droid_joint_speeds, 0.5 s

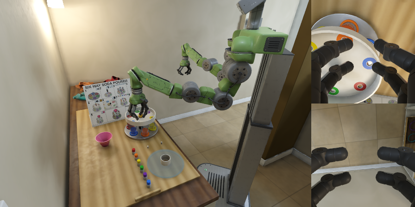R joints 34 14 81 18 119 149 43, 495 -479 194, 0 0 -100, 75 66 0, 34, tips 19 -25 130, 18 25 130, -18 24 130, -18 -25 130. L joints 18 17 74 24 62 -151 -75, 566 356 185, 0 1 -100, 50 87 0, 27, tips 19 22 147, 18 -22 147, -18 -22 147, -18 21 146. Torso joints 744. Base. Camera 139 1122 719, 34 -82 -46, -93 -38 -1

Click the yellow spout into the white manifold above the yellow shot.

[0.00, 0.00, 0.00, 0.00, 0.00, 0.00, 0.00, 0.73, 0.000, 0.000, 0.000, 0.000, 0.000, 0.000, 0.000, 0.000, 0.000, 0.000, 0.000, 0.000, 0.41, -0.02, -0.22, 0.09, -0.28, 0.36, 0.20, 0.79, 0.000, 0.000, 0.000, 0.000, 0.000, 0.000, 0.000, 0.000, 0.000, 0.000, 0.000, 0.000, 0.000, 0.000, 0.000, 0.000]
